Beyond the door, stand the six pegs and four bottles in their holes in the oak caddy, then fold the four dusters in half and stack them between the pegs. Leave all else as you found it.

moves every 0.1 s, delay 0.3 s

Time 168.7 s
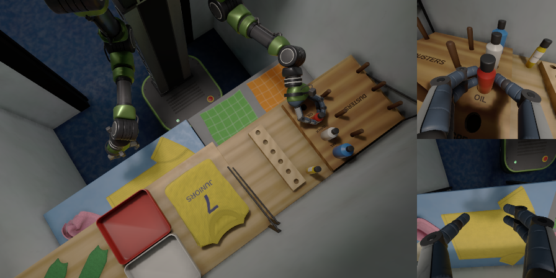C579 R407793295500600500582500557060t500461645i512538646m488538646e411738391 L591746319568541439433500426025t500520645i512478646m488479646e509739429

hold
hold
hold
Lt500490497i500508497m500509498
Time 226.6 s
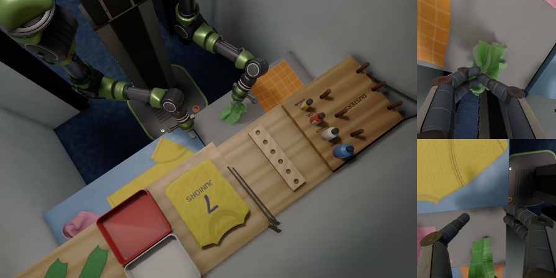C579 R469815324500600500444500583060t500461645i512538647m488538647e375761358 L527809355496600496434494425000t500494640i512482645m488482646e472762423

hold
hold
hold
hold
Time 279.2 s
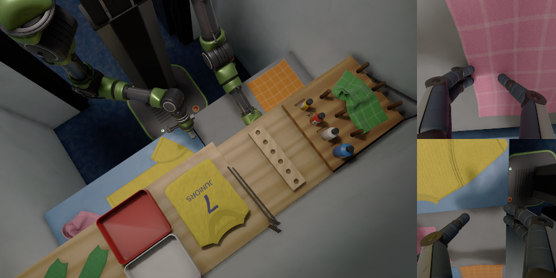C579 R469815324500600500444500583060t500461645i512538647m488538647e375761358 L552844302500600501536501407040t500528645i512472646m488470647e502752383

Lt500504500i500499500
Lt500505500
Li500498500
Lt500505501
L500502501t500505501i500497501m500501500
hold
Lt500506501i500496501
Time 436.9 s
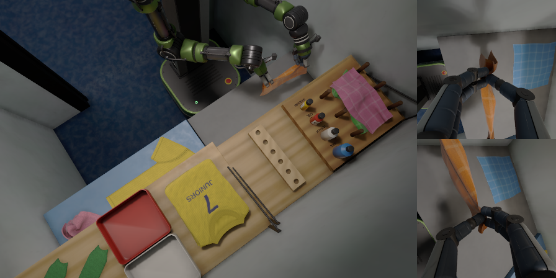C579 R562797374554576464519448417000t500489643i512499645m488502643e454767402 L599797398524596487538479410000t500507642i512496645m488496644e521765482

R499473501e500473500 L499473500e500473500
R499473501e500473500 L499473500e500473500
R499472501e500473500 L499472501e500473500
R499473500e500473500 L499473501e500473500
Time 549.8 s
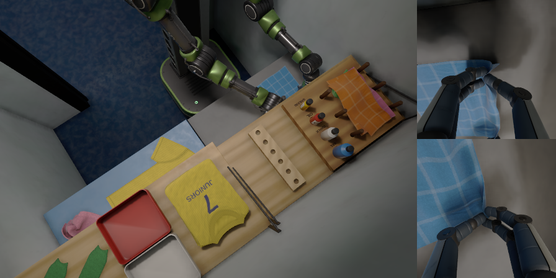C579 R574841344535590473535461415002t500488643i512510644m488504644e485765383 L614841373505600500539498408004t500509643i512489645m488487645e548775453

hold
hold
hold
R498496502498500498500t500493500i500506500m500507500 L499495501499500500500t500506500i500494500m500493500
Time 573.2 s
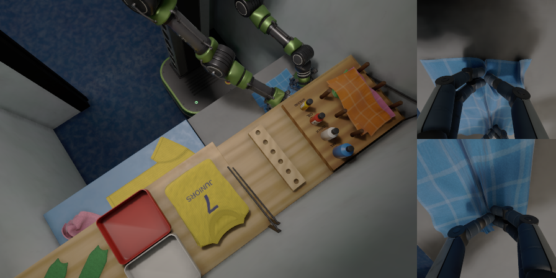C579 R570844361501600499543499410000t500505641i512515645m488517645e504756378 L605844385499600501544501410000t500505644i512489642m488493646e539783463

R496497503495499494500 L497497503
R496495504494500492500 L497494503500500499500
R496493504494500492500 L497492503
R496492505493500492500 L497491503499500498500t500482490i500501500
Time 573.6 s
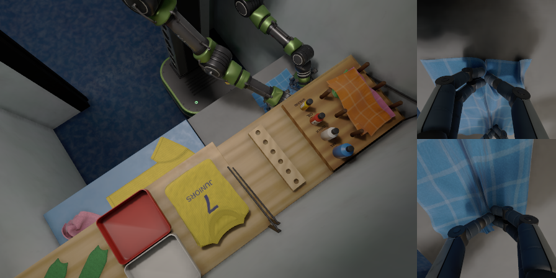C579 R570844361505600496543494410000t500505641i512516645m488516645e499762381 L605844385499600501544501410000t500505644i512489642m488493647e538783464

R495491505493500492500 L497491503499500498500t500487493m500522490
R495492505493501492500 L497491503499500498500i500502500
R495492504494501491500 L497491503499500498500m500522489
R496493503495501493500 L497492502t500487493i500503499m500522489
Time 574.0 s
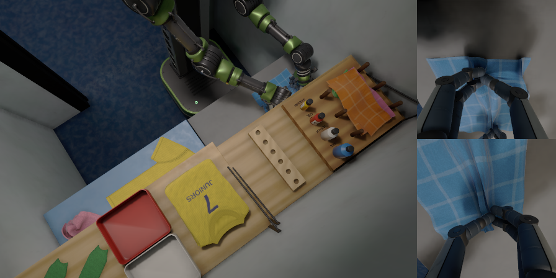C579 R569842362514598488543483411000t500505641i512515645m488516645e490769386 L604841386501600500544500410000t500498641i512489642m488492648e537783465

R497494503496501494500 L498493502499500499500m500523489
R498496502
Lt500486492i500503499
hold
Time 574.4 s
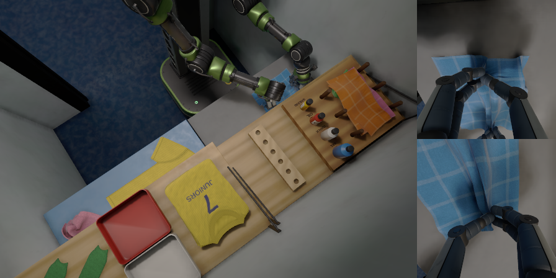C579 R568839363522596482540475412000t500505641i512515645m488516645e483773390 L603839387503600499544498410000t500498642i512489643m488492649e536783467

hold
Li500504499m500522489
Lt500488493
hold
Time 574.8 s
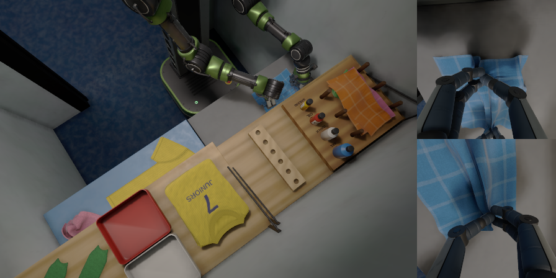C579 R568839364523595481539473412000t500505641i512515645m488516645e481774390 L604838387503600499544498410000t500496641i512489643m488497647e535783467

hold
R500501499501499501500t500511494 Lt500491494i500504499m500514491
R501502498502499502500t500498499i500494498m500497499 L499500500t500504500i500497501m500501496
R503503496503499504500t500478504i500506501m500506501 L500500499501500501500t500522504i500487503m500485499
R503503495504499506500t500470504i500512501m500511501 Lt500535504i500481503m500478500
R503503495504499506500t500470504i500514502m500512502 L500500499501500502500m500480501
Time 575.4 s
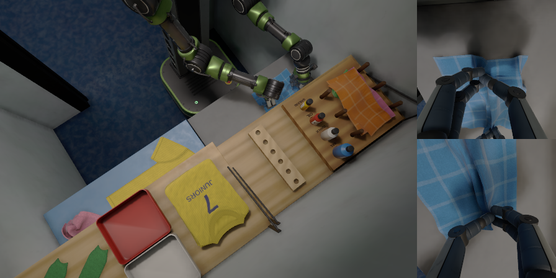C579 R568839363522596482540474412000t500504641i512515645m488516645e482773390 L604838387503600499544498410000t500497641i512488643m488496646e535783467

R502502496504499505500t500483501i500509501 L500500499t500517501m500483501
Rt500493500
Ri500501500m500501500 Lm500494500
R499500500 Lt500501500
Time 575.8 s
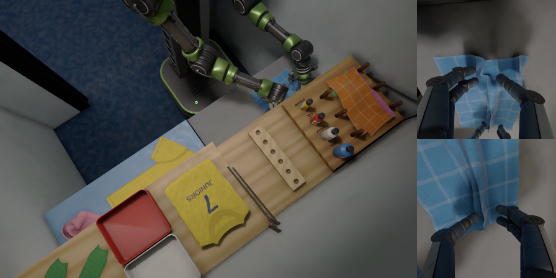C579 R569841362516598486542481411038t500473646i512527647m488527647e488770387 L604839387501600500544500410040t500530645i512471646m488475647e536783466

hold
hold
hold
hold
hold
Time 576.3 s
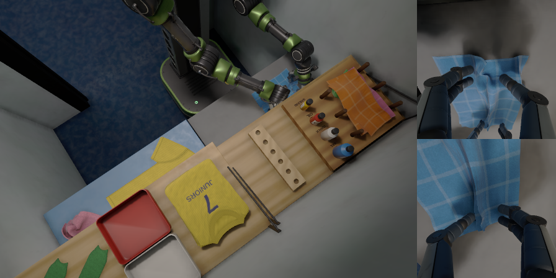C579 R569841361516598488542482411040t500471645i512528647m488528647e489769386 L604839386501600500544500410045t500532645i512470646m488469647e537783466

hold
R499499501501500501500t500503500i500498500m500498500 L499500501t500498500i500501500m500502500
R499500502502500502500t500509497i500492498m500493498 L499502502t500491498i500506499m500507499
R499500502503500504500t500504499i500496499m500497499 L499504503t500498500i500501500m500502500
R498501503504500505500t500510497i500491498m500492498 L500505504500500501500t500491498i500508499m500508498
R499501503505500506500t500497502i500502501m500502501 L500506504t500502501i500500501m500499500
R499502502505500506500 L500506503501500501500
R500502501505500506500t500494502i500505501 L499505502m500497501
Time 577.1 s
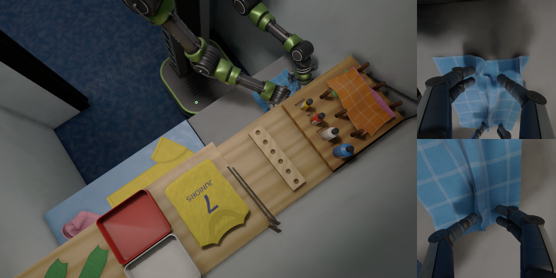C579 R569841362513599490543485411030t500477644i512523646m488523645e492767385 L604840387501600500544500410037t500527645i512473646m488473646e536783466

R499503500505500506500 L499504501
R499503500504500506500 L499504500501500500500
R499502500503500505500 L499503500
hold
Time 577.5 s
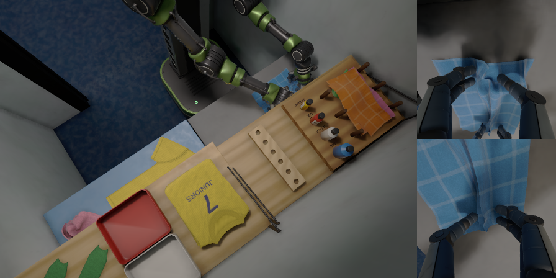C579 R569842363506600495544493410034t500474646i512525646m488525646e497763382 L604842388499600501544501410038t500528645i512473647m488473646e537783466

hold
hold
hold
L499500500
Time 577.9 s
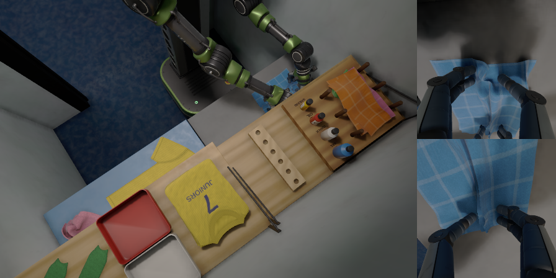C579 R569843363500600499544498410035t500474646i512525646m488525646e501759380 L604843388499600501544502410038t500528645i512473647m488472646e537783465

R499501500 L499502500
R499503500 L499503500
R499505500 L499504501
R499505500 L499505501
R499506500 L499506501
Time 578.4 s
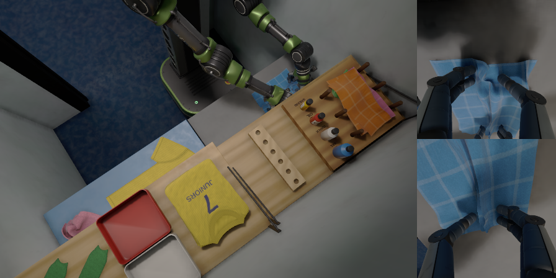C579 R569843363500600499544499410035t500474646i512526646m488525646e502759380 L604843388499600501544502410038t500528645i512473647m488472646e537783465

L499507501
R499505500 Li500499500
R499504500 L499506501
Rt500499501
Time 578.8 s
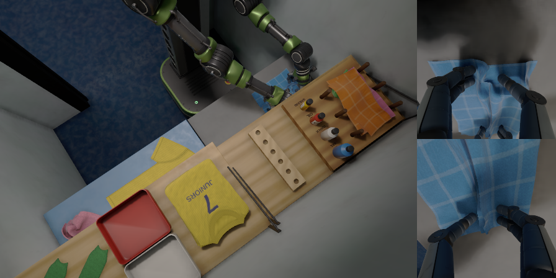C579 R569844363500600499544499410035t500474645i512526646m488525646e503758379 L604844388500600501544501410039t500529645i512473646m488473646e537783465

hold
Li500500501
hold
Rm500501501 Lt500501501m500501501
hold
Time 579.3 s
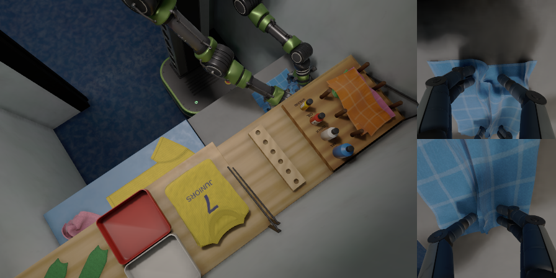C579 R569844362500600499544499410035t500474645i512525646m488525647e503757379 L604844388500600501544501410039t500528645i512472646m488472647e537783465

L499505501
R499504500500500500500 Li500500501
L499504501m500501500
Lm500502500
hold
R498504501500501500500
hold
Rm500502501 Lt500502501
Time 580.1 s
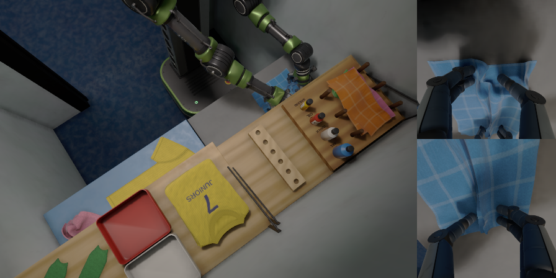C579 R569844362500600500544500410035t500473646i512525646m488525647e503757379 L604844388500600501544501410039t500528646i512472647m488472647e537783465

R499504501500500500500
hold
Lt500502500
Rm500502501
hold
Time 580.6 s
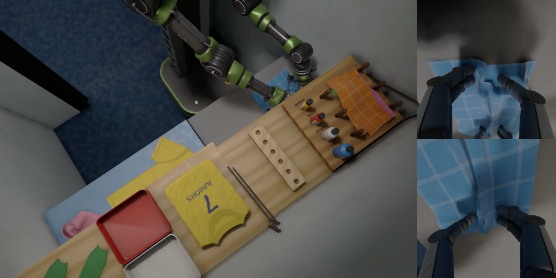C579 R569844362500600500544500410035t500473646i512525646m488525647e504757379 L604844388500600501544501410038t500528646i512473647m488472647e537783465

L499505501
L499505501499500500500
Rm500503501
L499504501
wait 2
Rt500504500i500496500m500497500 Lt500497500i500504500m500505499
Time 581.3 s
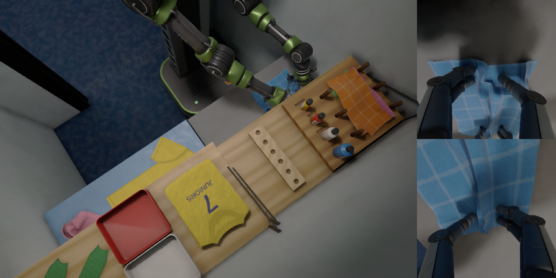C579 R569844362500600500544500410035t500473646i512526646m488525647e504757379 L604844388500600501544501410039t500529646i512473647m488473647e537783465

Rt500505500m500495500 L499504501500500500500t500495500i500505500m500506500
Ri500495500 Lm500505500
Rt500501500i500496500 Lt500495500i500501500m500505500
Ri500496501m500499500 L499505501t500494500m500505500
Ri500496500 Lm500505500
Rt500501500i500495500 Lt500494500i500501500m500505500
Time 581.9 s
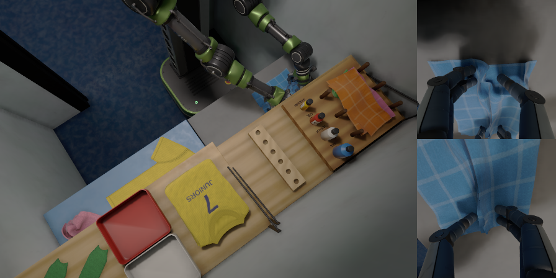C579 R569844363500600500544500410032t500474646i512521646m488525647e504757379 L604844388500600501544501410034t500527646i512473647m488477647e537783465

R498505501i500494500 Lt500493500i500501500m500506500
Lt500493499
Rt500509497i500493497m500494498 Lt500492499m500502499
Rt500518494i500487495m500488496 Lt500492499
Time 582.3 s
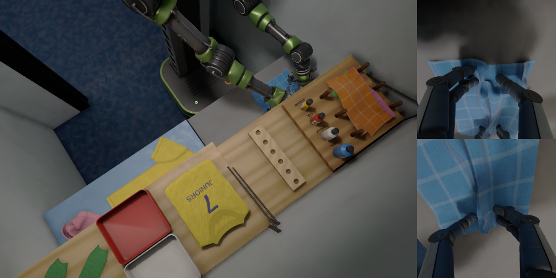C579 R569844362500600500544500410032t500473646i512519647m488524647e504757379 L604844387500600500544500410031t500524647i512472647m488480647e537783465

Rt500523491i500483493m500483495 L499506501
Ri500485494 Lt500494500m500501500
Rt500510496i500488496m500490497 Lt500494500i500501500
Rt500508498 Lt500493499i500501500
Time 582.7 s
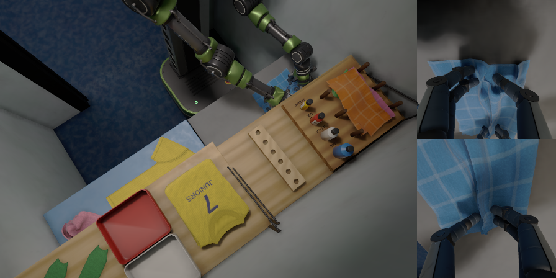C579 R569845362500600500544500410007t500488641i512510644m488513643e503757379 L604844387500600500544500410025t500518646i512471647m488481647e537783465

Rm500492498 Lt500492499
Rt500508498i500490497m500492498
R498502501t500509497 Lt500492499
Ri500488496m500491497 Lt500492499
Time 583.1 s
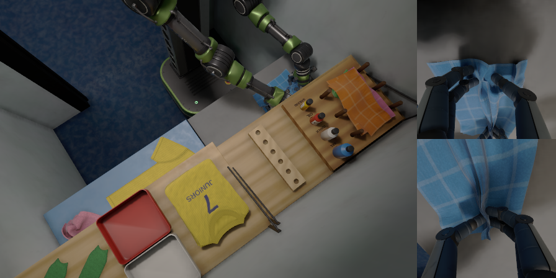C579 R569845362500600500544500410000t500492640i512507643m488510643e503757379 L604844387500600500544500410023t500516647i512471647m488480647e537783465

Rt500510496m500490497 Lt500492499
Ri500488495 Lt500491499
Ri500488495m500490496 Lt500490498
Rt500511495m500489496 Lt500490498
Lt500489498
Lt500493497i500503499m500504499
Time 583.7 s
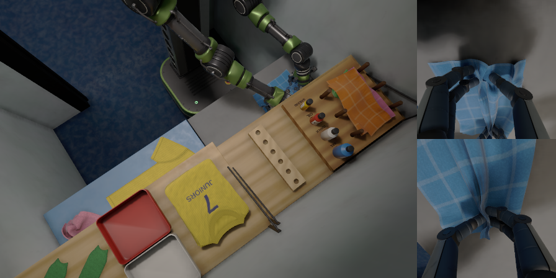C579 R569845362500600500544500410000t500492641i512506644m488510644e503757379 L605844387501600499544499410019t500512648i512471647m488481647e537783465

Lt500490495i500507499m500507498
Ri500487495 Lt500482490i500513497m500513495
Lt500477487i500517495m500518493
Lt500483490i500514496
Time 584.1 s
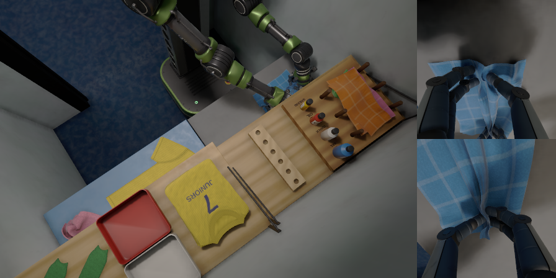C579 R569845362500600500544500410000t500492641i512506644m488510644e503757379 L605844387500600500544500410012t500507646i512474646m488482647e537783465

Li500512497
Rt500512495
R498503502
hold
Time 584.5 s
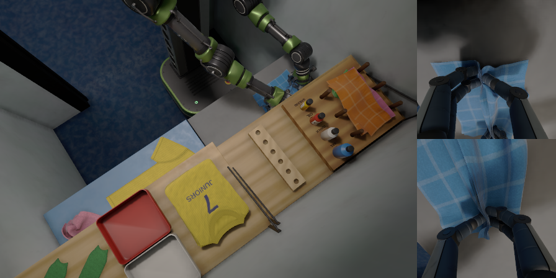C579 R569845362500600499544499410000t500491641i512506645m488509644e503757379 L604844388500600501544501410001t500500643i512479645m488485645e537783466

hold
L499503500
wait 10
R498502502499500499500 L499501501
R498501502498500497500 L498500501
R497499503496500494500 L498497501499500500500
R496496504494500492500 L498494502
R496494504493500491500 L498491502499500499500m500515495
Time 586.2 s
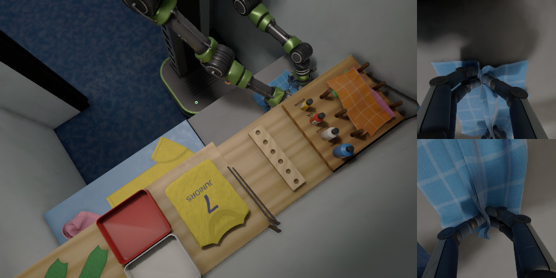C579 R569844362501600499544499410000t500492642i512506645m488509644e502759380 L604844388500600501544501410001t500500643i512479645m488485645e537783465

R496491504493500490500i500486494m500489496 L498490502499500499500
R496490504493500490500 L497489502498500498500
R495489504492500491500t500513494 L497489502498500497500
R495490504492500491500m500489495 L498489503
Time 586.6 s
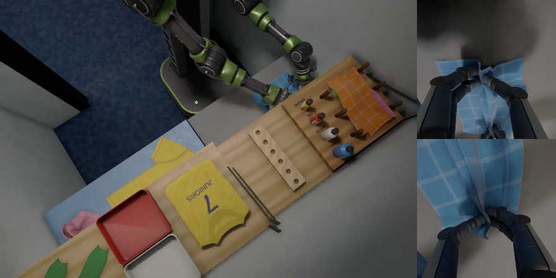C579 R569843363509599493543490410000t500492642i512506645m488509644e493767385 L604843388500600500544500410001t500500643i512480645m488485645e536783467

R495489504492500491500i500486493 L498489503499500497500
R496489505493500491500 L498487502499500496500
R496487505493500491500 L497486502499500496500
R495485505494501491500 L497484503498501496500
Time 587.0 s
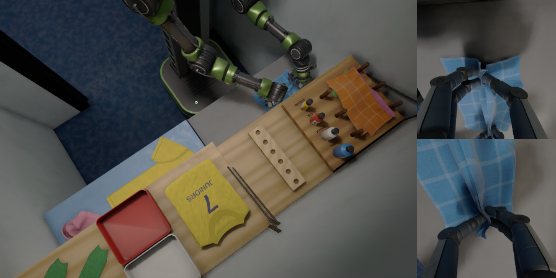C579 R568840364520597485541477412000t500492642i512506645m488508645e483773389 L603839389502600499544498410001t500501643i512480645m488485646e534783468

R495482505495501491500 L497482504498501496500
R495481505495501492500 L497480504498501496500
R495480506496501492500 L498479503498501496500
R495480506496502492500 L497480503498501497500
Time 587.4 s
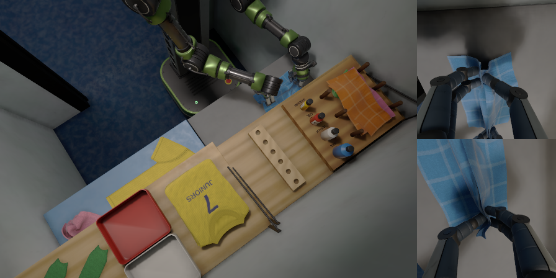C579 R567836365529593477538467414000t500492642i512506645m488508645e475777393 L603835390507600497543494410001t500501643i512480645m488485646e532783471

R496480506496502492500 L497480503498501497500
R496480506496502492500 L497480503498501497500
R495481506497501493500 L497479504498501496500
R495480506498501493500 L497479504498500496500
